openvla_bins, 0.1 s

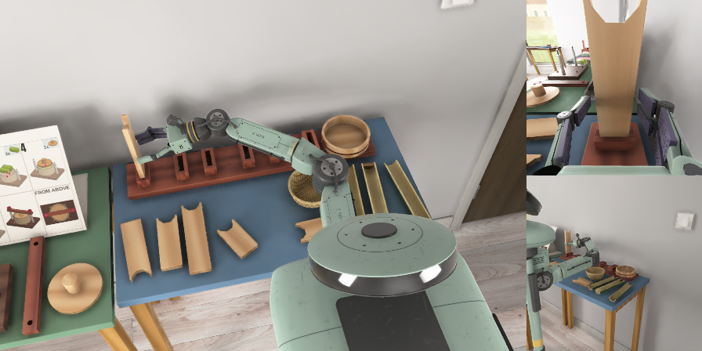R -361 -79 1590, -95 31 8, -20 -77 61, 75. Base. Camera 1341, -5 -61 -79

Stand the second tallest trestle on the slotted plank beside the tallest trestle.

132 129 125 125 130 127 159 128 128 128
